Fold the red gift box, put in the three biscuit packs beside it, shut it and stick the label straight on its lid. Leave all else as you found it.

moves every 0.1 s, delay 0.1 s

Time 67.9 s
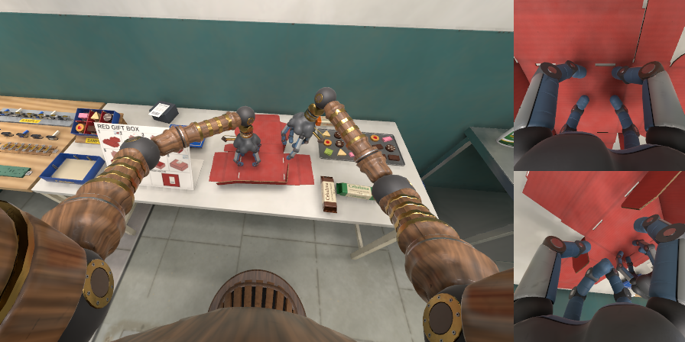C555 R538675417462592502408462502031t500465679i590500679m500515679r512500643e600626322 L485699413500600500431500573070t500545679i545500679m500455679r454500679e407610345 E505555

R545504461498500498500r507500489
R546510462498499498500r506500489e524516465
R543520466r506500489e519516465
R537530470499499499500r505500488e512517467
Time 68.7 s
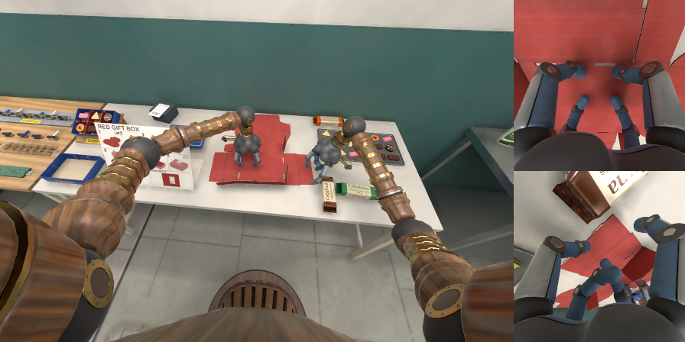C555 R565692394464593501407464502031t500465679i590500679m500515679r525500616e614643293 L485699413500600500431500573070t500545679i546500679m500455679r455500679e407610346 E505555

Lm499501501
hold
hold
hold
R499506501 Li496500501
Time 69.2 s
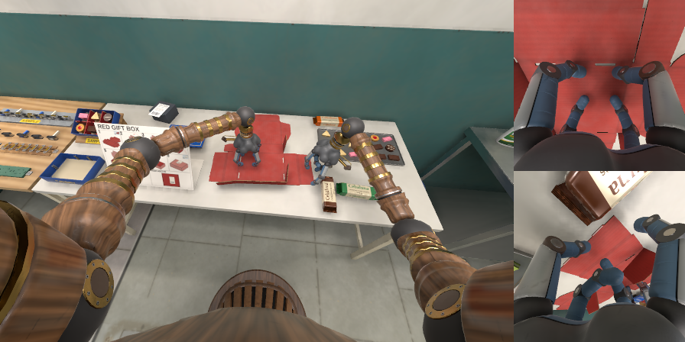C555 R565692394465594501406465502031t500465679i590500679m500515679r526500614e614643293 L485699413500600500431500573070t500545679i546500679m500455679r455500679e407610345 E505555

R499512500 Lm498501501
R498513500 Lr503498501
R496511500
R493507500 Lm498501500
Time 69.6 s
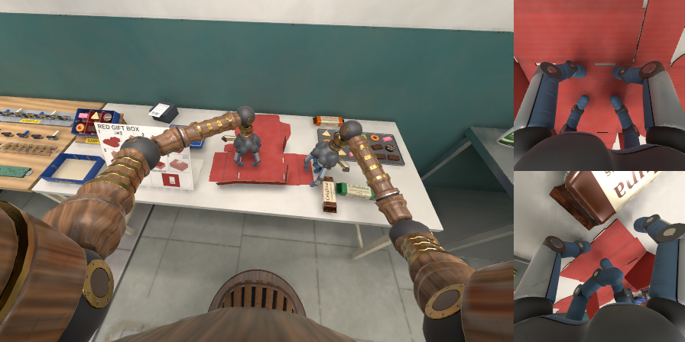C555 R565696394465594501406465502031t500465679i590500679m500515679r526500614e613644293 L485699413500600500431500573070t500545679i546500679m500455679r455501679e408610346 E505555

R491504500 Li495500500r504497500
R490503500
R489502500t500498501
R489500500
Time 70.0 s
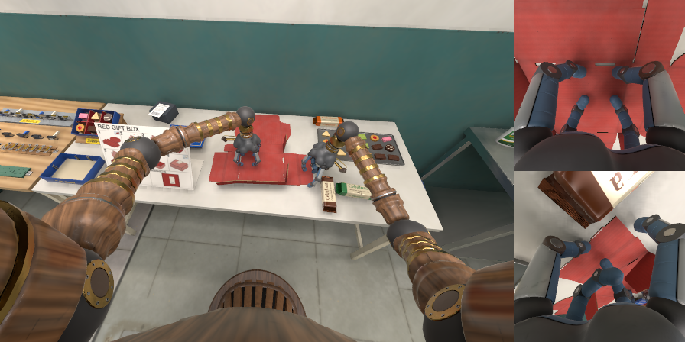C555 R562697395466594501406466503031t500464679i590500679m500515679r526500614e611644294 L485699414500600500431500573070t500545679i546500679m500455679r455500679e407610346 E505555

R490497499t500502500 Lt500499500
R491494499t500506499 Lm499500500
R492491499t500512496
R491487499t500520493 Li494500500
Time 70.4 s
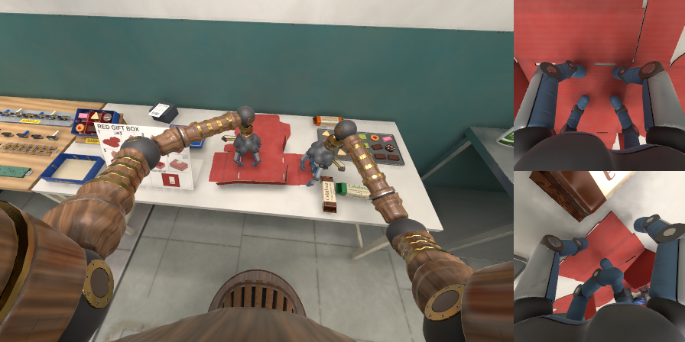C555 R560695394466594501406466503038t500458682i590500679m500515679r526500614e611644294 L485699413500600500431500573069t500544679i546500679m500455679r455500679e407610346 E505555

R489484500t500524490
R486482500t500524490 Li493500500
R483482500t500524489 Li494499500
R479486500t500522489 Lt500501500m499499501r502496501
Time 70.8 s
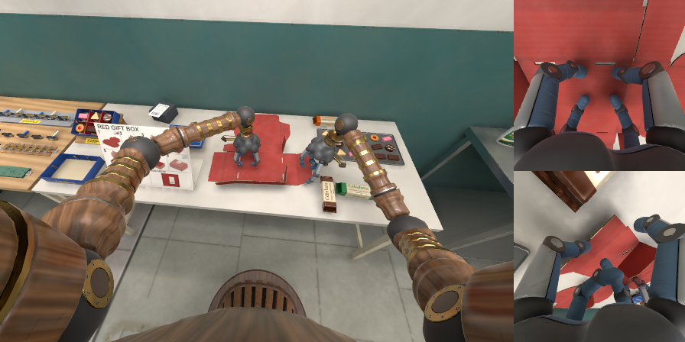C555 R558687394467594501406467503029t500467678i590500679m500515679r526500614e611642296 L484699414500600500431500573068t500544679i545501679m500456678r457501678e407610346 E505555

R479491500500499502500t500515493 Li495498500
R497495500t500497502e503497502 Lm499498501r501497501
R520497500t500485508e511496496 Lr501497501
R531509499t500483508 Lt500501501i496499501m500499501r501498501
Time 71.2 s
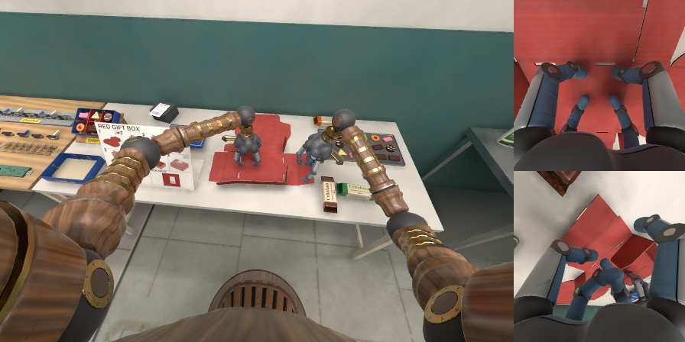C555 R556683394467594501406467503015t500481672i590500679m500515679r526500614e612641298 L485699413500600500432500573069t500544678i544500678m499456679r457499679e408610345 E505555

R530520498t500488505 Lr500498501
R518516499 Lt500502501
R505506499 Li497498501m501498501
R499500500 Lr499498501
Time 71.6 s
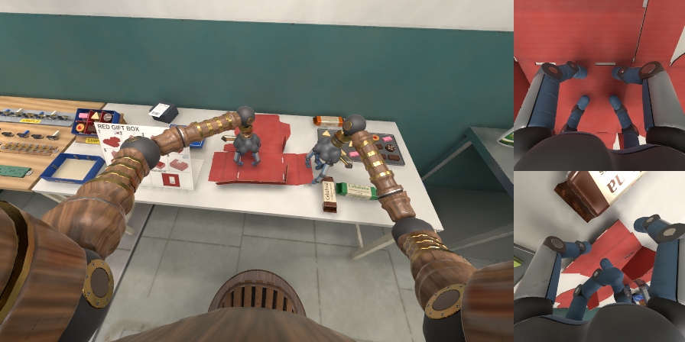C555 R565689394465594501406465502029t500466679i590500679m500515679r526500614e614642294 L484699413500600500431500573069t500544679i544500679m499456679r457500679e407610346 E505555

Rt500499500
Li498498500
hold
R499505500 Lm501497502r498498502
R499514500 L500515497i498498501
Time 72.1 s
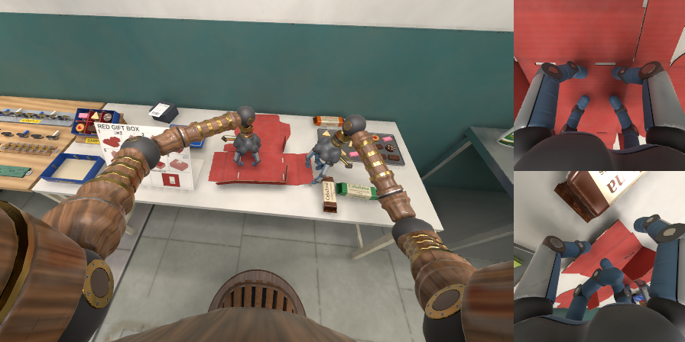C555 R565689394466594501406466502030t500465679i590500679m500515679r526500614e614642294 L485699413500600500431500573069t500544679i544500679m499456678r457500678e408610346 E505555

R496516499
R492508500 Li499498501m502497502r497498502
R491501500
R491500500 Lt500502501m502496502
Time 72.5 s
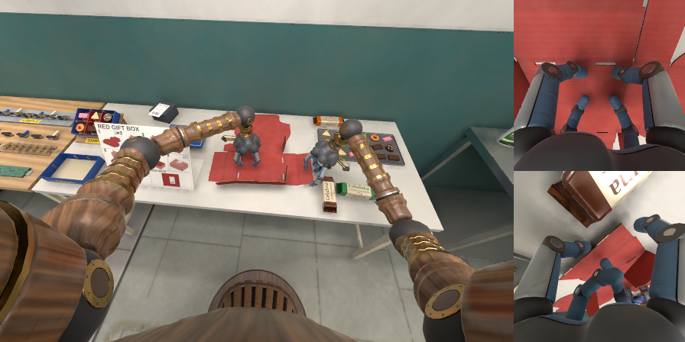C555 R564694394465594501406465502031t500465679i590500679m500515679r526500614e612644293 L485699414500600500431500573069t500544679i544500679m499456679r457500679e408610346 E505555

R492497500 Li499497501r496499502
R492490500t500501500
R490486500t500505499 Lt500503501r495499502
R488485500t500508498 Li500497501
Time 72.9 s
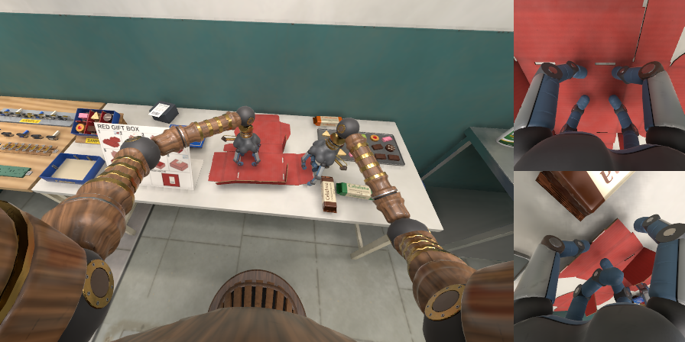C555 R561692394466594501406466503033t500462679i590500679m500515679r526500614e612643294 L484699414500600500431500573069t500544679i544500679m500456679r457500679e408610346 E505555

R485485501t500511497 Lm502495502r494499502
R481486501t500513496
R478489500t500512496e497495509
R476492500t500506498 Lr493499502
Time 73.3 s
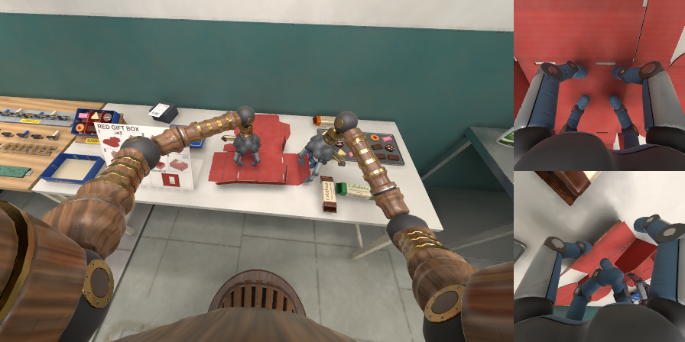C555 R556685394466594501406466503027t500469678i590500679m500515679r526500614e611642297 L484699414500600500431500573069t500545679i544501679m500456679r457500679e407610346 E505555

R476494501t500498501
R475497501t500489503 Lm502494502
R490501500t500482504 Li501496501r492499502
R518505499t500482504
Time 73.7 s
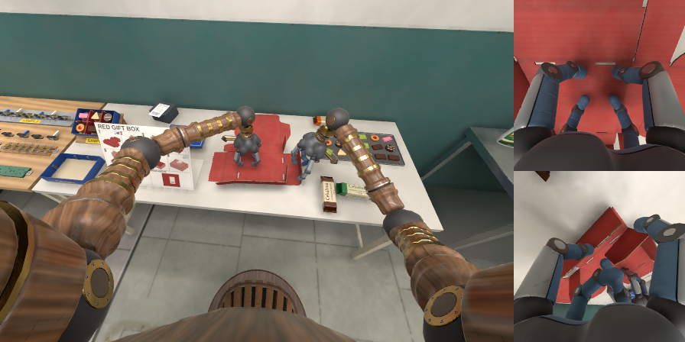C555 R546682395466594501406466502025t500470677i590500679m500515679r526500614e609641301 L485699414500600500431500573069t500544679i544500679m500456679r457500679e408610346 E505555

R535510498t500485502
R537515498t500497500 Lm503494502r491500502
R529519499t500509498
R519520499500500498500t500513498
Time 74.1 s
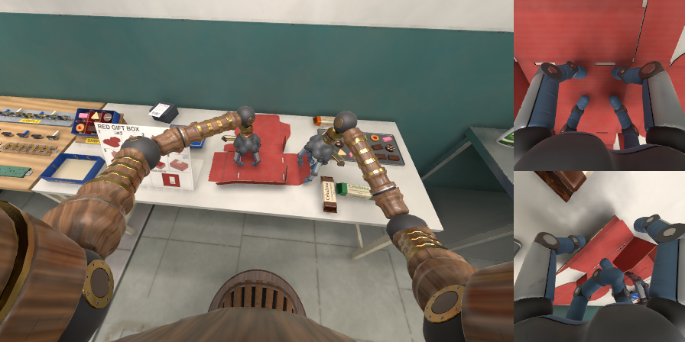C555 R557686394465594501406465502044t500451681i590500679m500515679r526500614e612642296 L485699414500600500431500573069t500544679i544500679m500456678r456499678e408610346 E505555

R510516499t500510499 Lt500504501i502497501
R503507500t500505499
Lr492501503
Rt500501500
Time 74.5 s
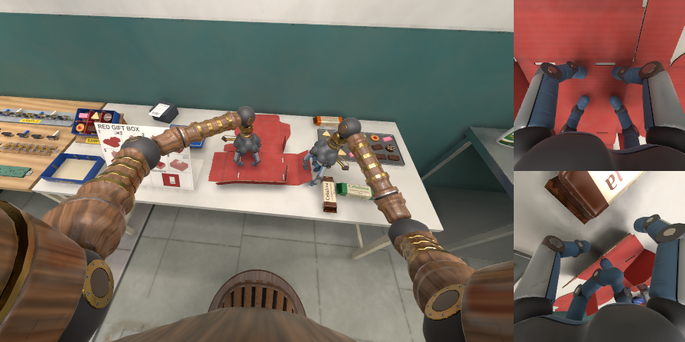C555 R563693394467594501406467502032t500464679i590500679m500515679r526500614e612644294 L485700413500600500431500573069t500544678i544500678m500456678r455499678e408610346 E505555

R500500500 Lm503493503
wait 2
R500500500
Li503496502
hold
Lm504492503
Lt500504502r492501504
R499501500
R494505500500500499500
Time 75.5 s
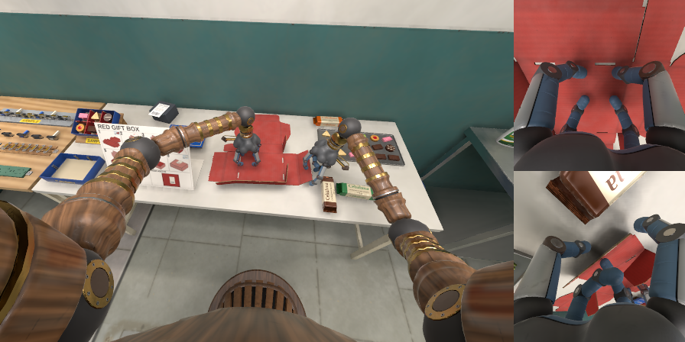C555 R563693394467594501406467502031t500465679i590500679m500515679r526500614e612643294 L485700414500600500431500573069t500545679i544500678m500456678r455500678e408610345 E505555

R487509500500500498500e496500505 Lm503492503
R479511501500500497500e493500507
R474509501e490501508 Lr491502503
R473505501500500501500
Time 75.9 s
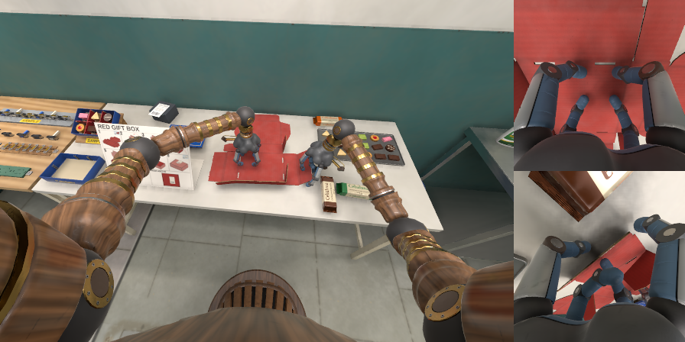C555 R559696394469595501405469502031t500465679i590500679m500515679r526500614e610644295 L485699414500600500431500573070t500545679i545500679m501455679r456500679e407610345 E505555

R476500500500500503500 Li503495502m502493503
R480496500500500505500
R484491500501500507500 Lt500504501m501494503
R487482501501500506500t500502499 Lr490502503
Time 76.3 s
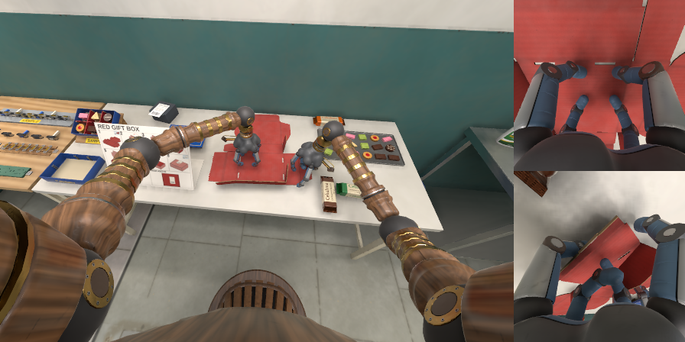C555 R548697394466594501406466503032t500464679i590500679m500515679r526500614e607645297 L485699414500600500432500573071t500545679i544500679m501454679r456500679e408610345 E505555

R487474501500500505500t500506497
R481472501500500502500t500512495 Lt500503501
R475475501500500497500t500516494 Lm500493503
R471482501499500492500t500516494 Lr490501503
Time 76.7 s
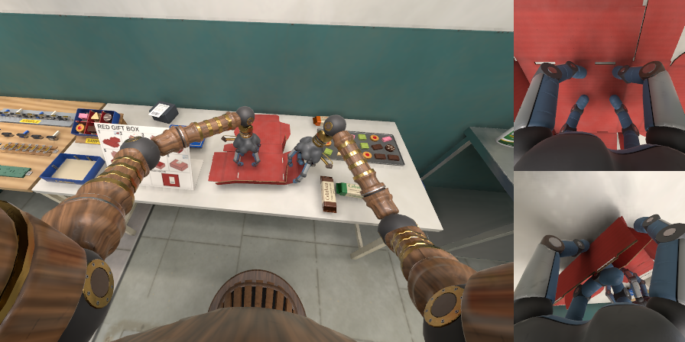C555 R542687395460592502408460503033t500463679i590500679m500515679r526500614e606644299 L484699414500600500432500573071t500546679i545499679m501455679r456501679e407610346 E505555

R470488501499499489500t500514495 Lr490500502
R473494501500499487500t500508497r500499499e490483528 Lm500493502
R479497500500500487500t500502499 Lt500502500i504499501
R487498500500500492500t500496502r499498499 Li504500502m499493502r490500502
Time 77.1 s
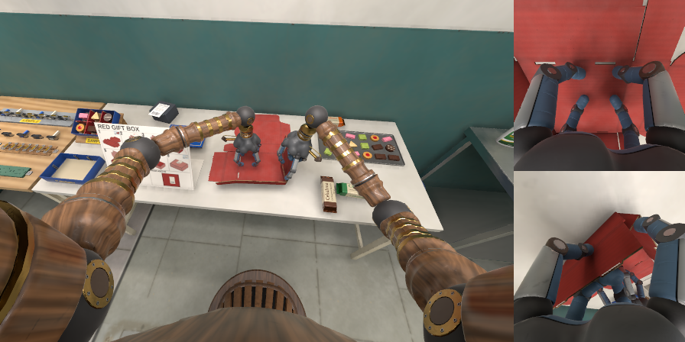C555 R531681395476597501403476502023t500472677i590500679m500515679r526500613e602638309 L485699413500600500432500573071t500546679i545497679m501455679r455501679e408610346 E505555

R496498500500500499500t500491503 Lt500502501i504501502r491500502
R508496500500500506500t500489503 Li504502502
R519492499500500511500 Lt500501501
R529482499500500514500t500504498r501501501 Li504503502r492500502
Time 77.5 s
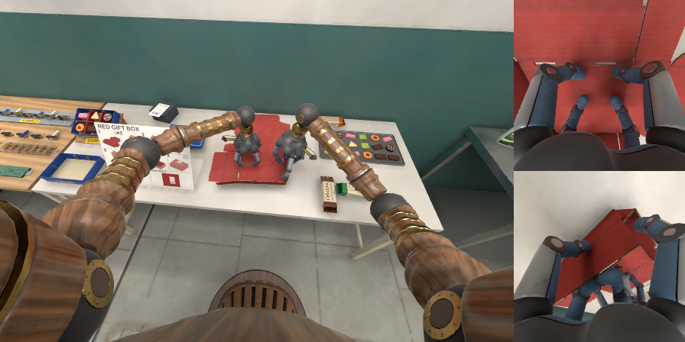C555 R530680395479598501402479502034t500462680i590500679m500515679r525499612e602637311 L485699413500600500432500573071t500545679i544497679m501455679r454500679e408610345 E505555

R536471498500501514500t500513496 Li504504502r493500503
R541468493501504511500t500518494 Lm498494503
R539471489501506508500t500511496 Li504505502r494500503
R524483492t500499500
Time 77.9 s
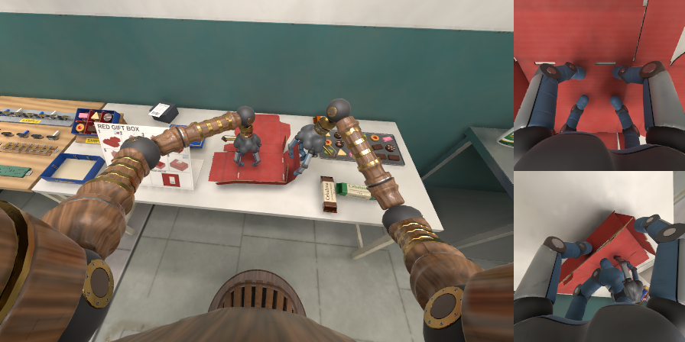C555 R544669393461592503408461505025t500470677i590500679m500515679r526500613e610640301 L485699413500600500432500573071t500546679i545497679m501455679r453500679e408610345 E505555

R507495498500501501500t500492503 Lt500500501i504506503
Rt500491503 Li504506502r495499502
Rt500495502 Lm497493502
Lt500499500r495499502
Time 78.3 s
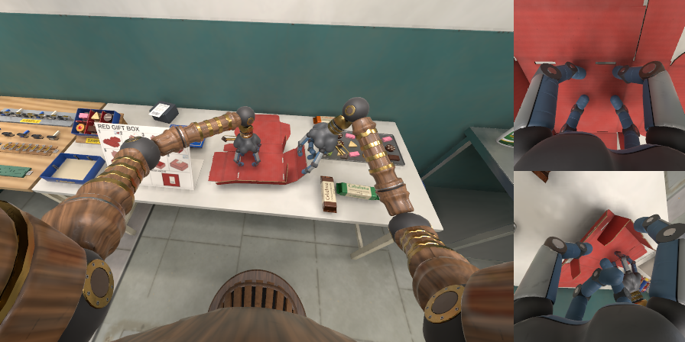C555 R550665392457590505410457507028t500468678i590500679m500515679r526500613e612641298 L485699414500600500431500573071t500546679i545498679m501456679r454501679e407610346 E505555

Li504506502r496499502
R499500499 Li504506502m496493502r496499502
Lt500499500
hold
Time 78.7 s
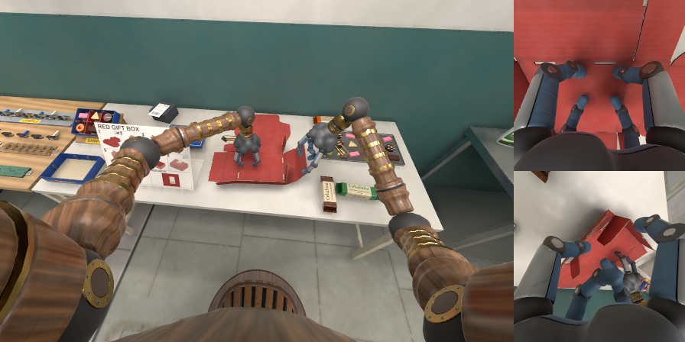C555 R550665392458590505410457507030t500465679i590500679m500515679r526500613e612641298 L485699414500600500431500573071t500545679i545501679m501455679r454500679e407610346 E505555

Lr497499502
R499500500 Lt500499500m496494502
Li504502502m495494502
R494501501500497498500t500490500i455500500m500528500r464500549 L499513496i504501502r498499502
R484504503501491495500r438500563e499490515 L499507496i504500502
R474507504502485492500m500526500e496485523 L499496497i504499502
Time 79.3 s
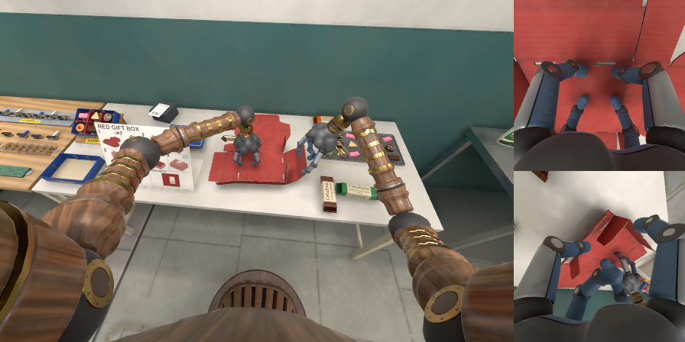C555 R549665392458591504409458506036t500464679i582500680m500519679r523500623e612640299 L485699414500600500432500573071t500545679i545504679m500454679r453500679e407610345 E505555

R467508505503481490500e491481529 L499483497i504498502r499499501
R466507505504478489500r477501508 L500465498i500497499m501501499r501500499
R469507505505477488500 L500451498i497497498m503505498r503501498e495478508
R471507506505477488500 L495454499500499499500m503505498e493480507
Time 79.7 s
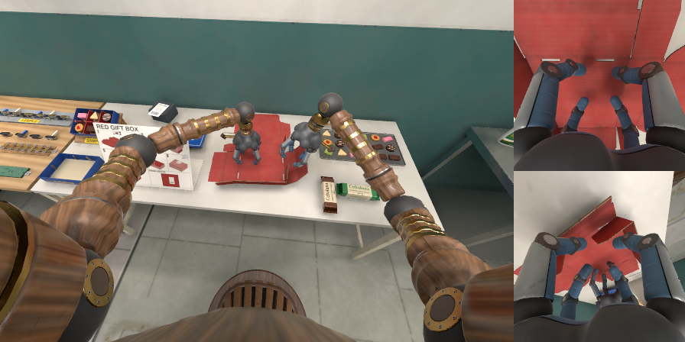C555 R537669393471596498407472478069t500456679i545500679m500544679r464500676e609633308 L485692411500600500431500573075t500544679i548502681m496450681r452499681e405607344 E505555

R469506509504478488500r496500501 L488465504499496498500t500501500m502504499e491486503
R464508511504478489500 L480480510497490495500i499500500e489495498
R460513513504478489500 L473493517495483491500m501501500
R466527511503483491500 L468501522494478488500
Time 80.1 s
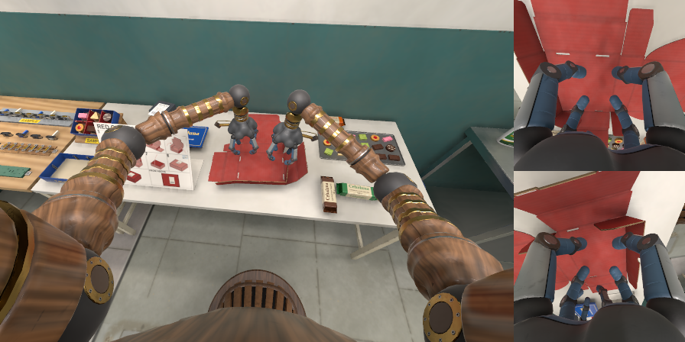C555 R523672397490599497417490445070t500456679i545500679m500545679r456500679e599622324 L480676414504600499426504567070t500545679i545500679m499455679r455500679e399601346 E505555

R480546506503490495500 L468505522494477488500
R493552501502496498500 L471507521495478488500
R500543498 L473508521495478488500
R502528497 L473511520495477489500e497510493
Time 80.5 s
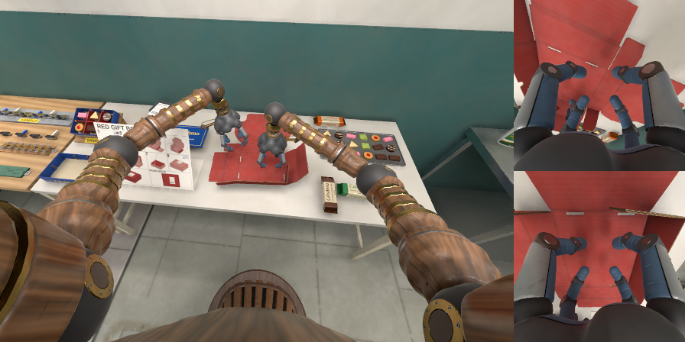C555 R514690401501600499428500431070t500456679i545500679m500545679r455500679e589623327 L468678424523597494411524538070t500545679i545500679m500455679r455500679e394607340 E505555

R502517498 L471515521496477489500
R501511499 L477521516497482491500
R501509499 L488526508498490495500
R502509499 L497522502500496498500
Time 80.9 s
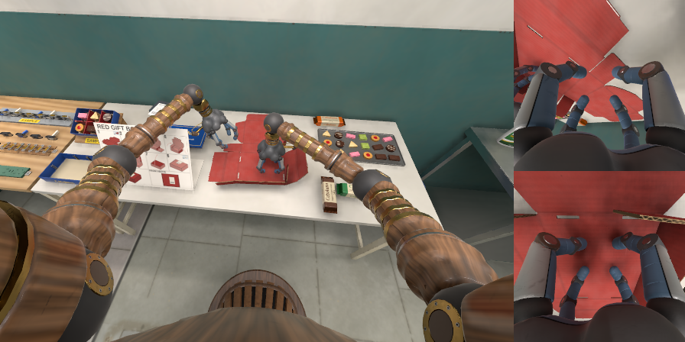C555 R514699401500600499428500431070t500456679i545500679m500545679r455500679e587626326 L456685433541591498409541506070t500545679i545500679m500455679r455500679e392612336 E505555

R502512498 L501510500
R502514498i499499500
hold
hold
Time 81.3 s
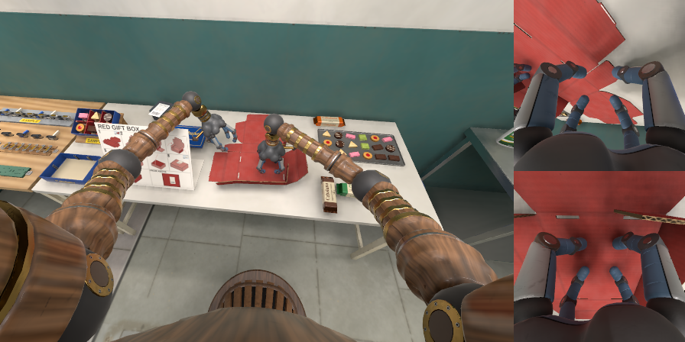C555 R514700402500600500428500431070t500456678i545501678m500545678r455500678e587627327 L455690435543590499410543503070t500545679i545500679m500455679r455500679e394615336 E505555

Ri500499500
Rt500503499i495499499m500495499r505499499
Rt500506499i491499498m500491498r509499498
Rt500508498i488499497m500488497r512499497
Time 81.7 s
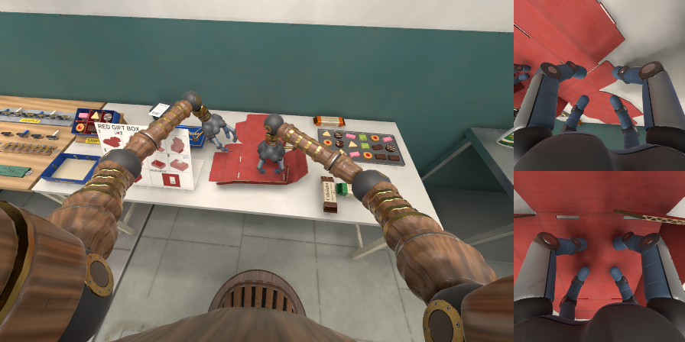C555 R514700402500600500427500431070t500456678i545501678m500546678r456501678e587627327 L455691435542591499409542503070t500545679i545500679m500455679r455500679e394615337 E505555

Rt500508498i489499497m500488497r511499497 L501499500
Rt500504499i495500499m500494499r505500499 L502499500
Rt500501501i501500501m500500501r498500501
Rt500499501i505500502m500504502r494500502
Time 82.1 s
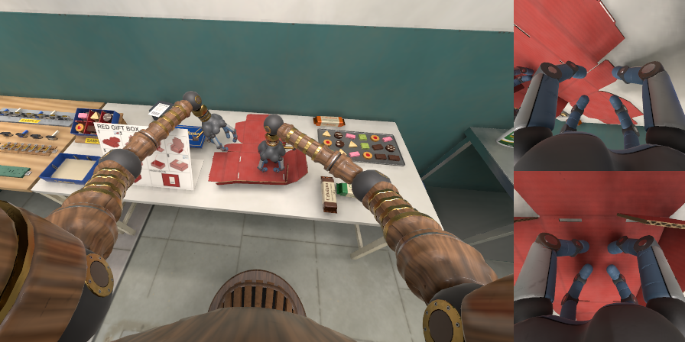C555 R515700402501600502427502431053t500461676i534500675m500534675r468500675e586627326 L455691435542591499409542503070t500545679i545500679m500455679r455500679e394615336 E505555

Rt500498502i506500503m500506503r493500503 L500499499
Rt500497502i508500503m500508503r492500503
Rt500497502r491500503 Le499489507
Rt500497502i508501503m500508503e498501501 Le495480509
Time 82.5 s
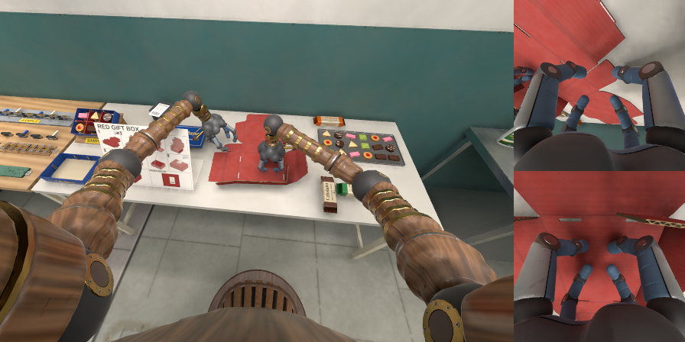C555 R515700402501600502427502431054t500460676i534499675m500534675r466500676e587627326 L455691435542591499409542503070t500545679i545500679m500455679r455500679e394615336 E505555

Rt500497502i508501503m500508503 Le495478510
Rr492501503 Le497480509
Le498480509
Rt500496502 Le499479510
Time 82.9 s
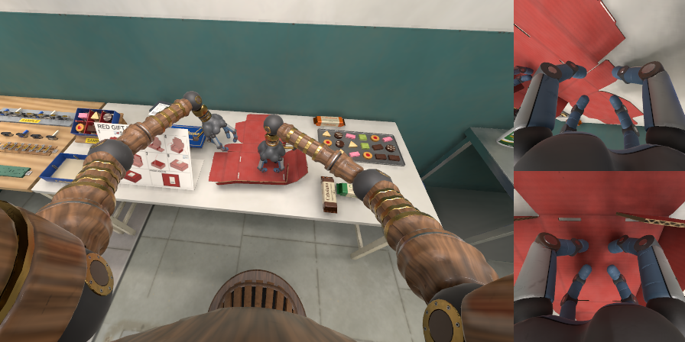C555 R515700402501600502427502431057t500460677i536500676m500536675r464499676e587626327 L456691435542591499409542503070t500545679i545500679m500455679r455500679e390606339 E505555

Ri508500503 Le501480510
Rm500507503 Le503482510
Le503479510
Le505480511
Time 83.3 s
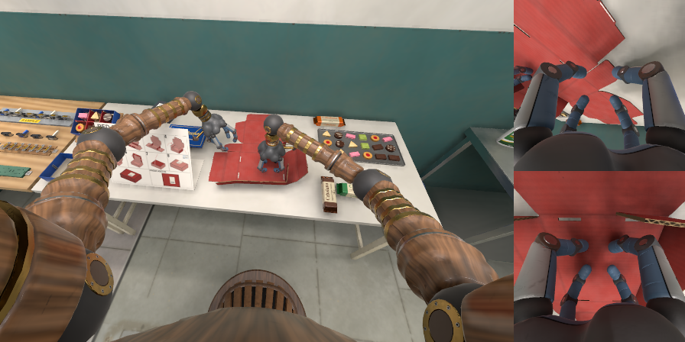C555 R515700402501600502427502431057t500459677i536499676m500536675r464499676e587626327 L455691435542591499409542503070t500545679i545500679m500455679r455500679e388597342 E505555

hold
Rm500507503
hold
hold
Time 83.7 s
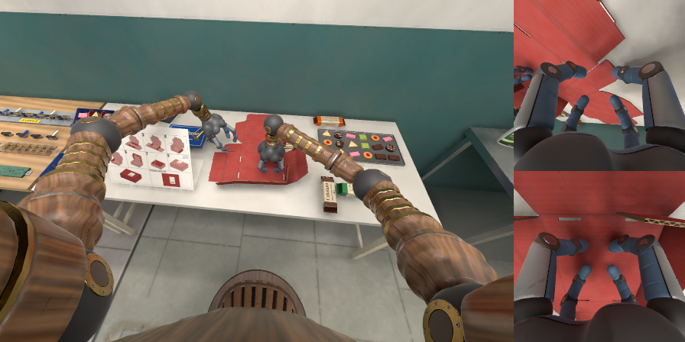C555 R515700402501600501427502431058t500459677i537499676m500537676r463499676e587626327 L455690435542591499409542503070t500545679i545500679m500455679r455500679e388591344 E505555

L500505499
L500511498
L502512498
L505510499
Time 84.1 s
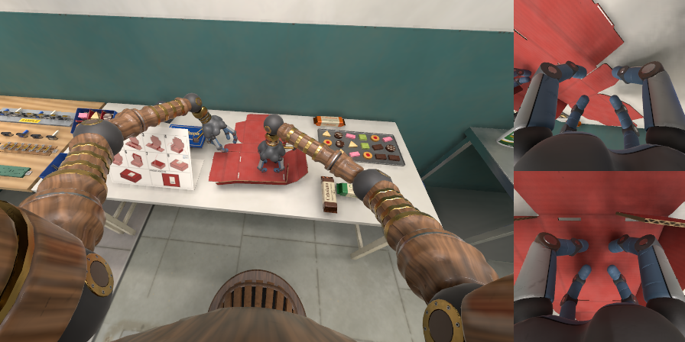C555 R515700402501600501427502431058t500459677i537499676m500537676r463499676e587626327 L455694435542591499409542503070t500545679i545500679m500455679r455500679e389593344 E505555

L507507499
L508503499
L509502499
L509501499
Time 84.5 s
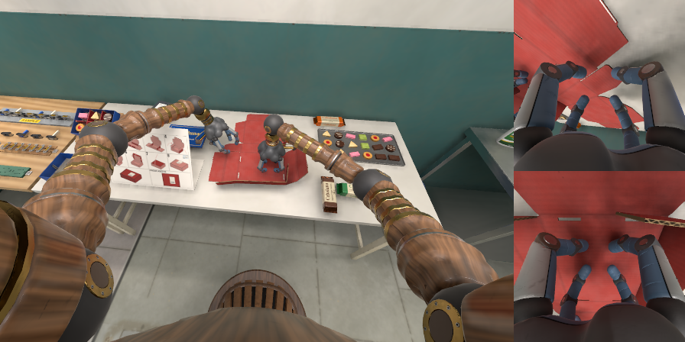C555 R515700402501600501427502431058t500459677i537499676m500537676r463499676e587626327 L458696435542591499409542503069t500543678i545500679m500455679r455500679e391595345 E505555

L508498498
L508493498e504496504
L508487498e502491505
L509481499e501491504
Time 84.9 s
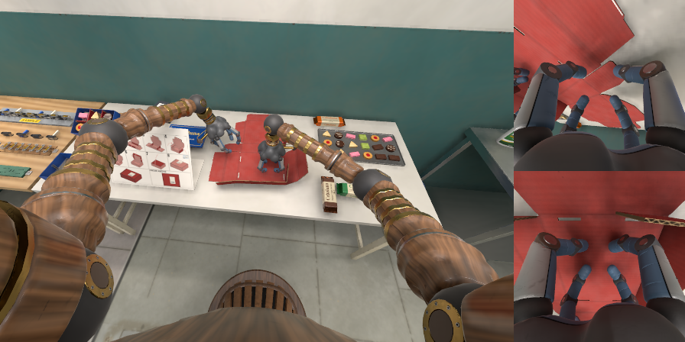C555 R515700402501600501427502431058t500459677i537499676m500537676r463499676e587626327 L460694434541591499409541503075t500549680i545500679m500455679r455500679e391593345 E505555

L511475499t500494498
L514471498t500492498
L521470498t500490497
L523473498t500489497e507486508
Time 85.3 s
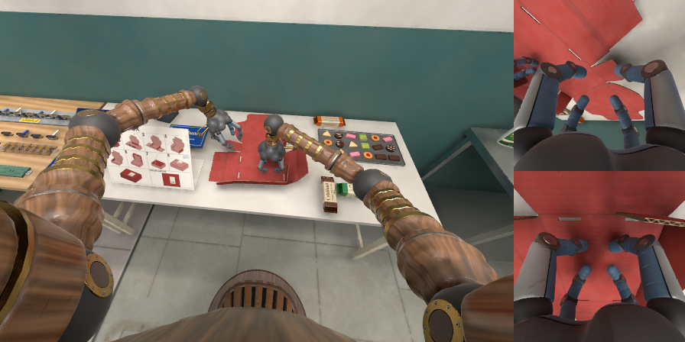C555 R515700402501600501427502432058t500459677i537499676m500537676r463499676e587626327 L463683434541591499409541503076t500550680i545500679m500455679r455500679e389587346 E505555

L506487499t500489497e502495502
L484505499t500492498e496509497
L470522500t500498500e495518494
L470531500t500504502
